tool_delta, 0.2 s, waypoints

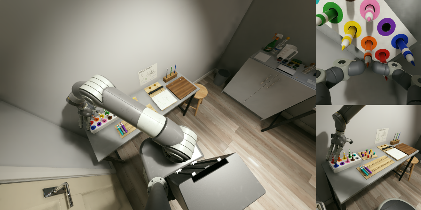R -567 824 402, -17 98 5, -20 1 -98, 10, tips 0 -18 158, 30 117 164, 0 15 160, -30 115 165. Base. Camera 1703, 0 85 53, 100 0 0

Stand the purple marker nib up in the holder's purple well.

R513499479496504505501t500500500i500507494m500500500r500509492 B500500500
